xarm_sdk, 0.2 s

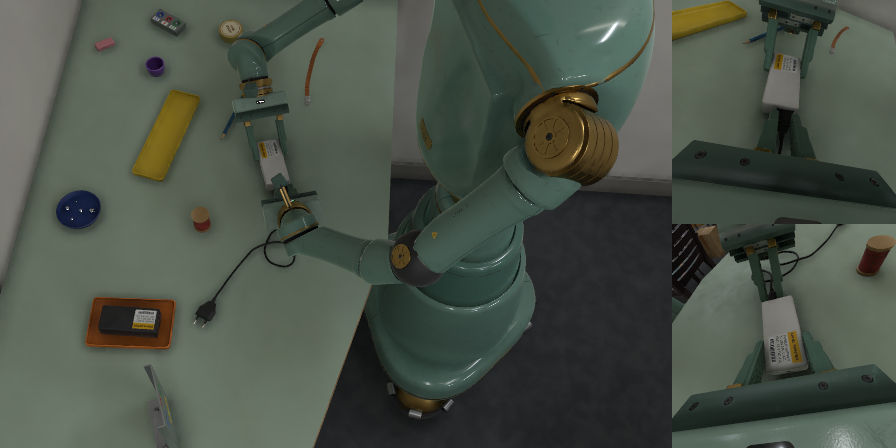R 402 -196 25, -1 80 -60, 100 1 0, 50. L 393 -95 23, -1 -82 -57, -100 2 -1, 17. Base. Camera 546 823 1551, -14 -47 -87, -97 24 2
right.set_servo_cartesian([401.7, -196.2, 24.6, -179.9, -53.1, 90.4])
right.set_gripper_position(384)
left.set_servo_cartesian([392.9, -94.6, 23.2, -179.2, -55.4, -91.6])
left.set_gripper_position(129)
base.move(0.0, 0.0, 0.0)

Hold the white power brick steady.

right.set_servo_cartesian([402.0, -196.3, 24.2, -179.8, -53.1, 90.4])
right.set_gripper_position(307)
left.set_servo_cartesian([393.1, -94.7, 22.9, -179.2, -55.4, -91.5])
left.set_gripper_position(0)
base.move(0.1, -0.2, 0.0)
